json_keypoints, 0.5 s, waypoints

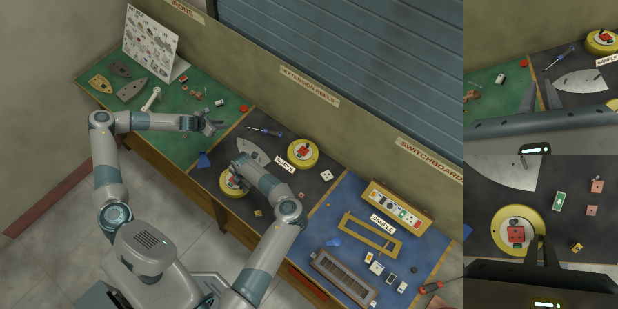R 567 159 57, 0 0 -100, -2 -100 0, 12. L 717 437 131, 69 -9 -72, -12 -99 0, 24. Camera 105 -362 1657, 30 38 -88, 71 -70 -6
{"right": {"points": [567.8, 158.3, 177.0, 567.6, 175.0, 57.1, 566.8, 142.7, 56.9]}, "left": {"points": [634.1, 447.4, 216.5, 714.5, 415.1, 130.7, 719.9, 458.5, 130.6]}}

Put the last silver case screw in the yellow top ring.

{"right": {"points": [516.2, 85.9, 227.7, 544.5, 116.6, 114.0, 556.4, 86.6, 113.5]}, "left": {"points": [666.1, 285.7, 216.5, 718.9, 259.4, 109.8, 722.0, 303.0, 109.6]}}
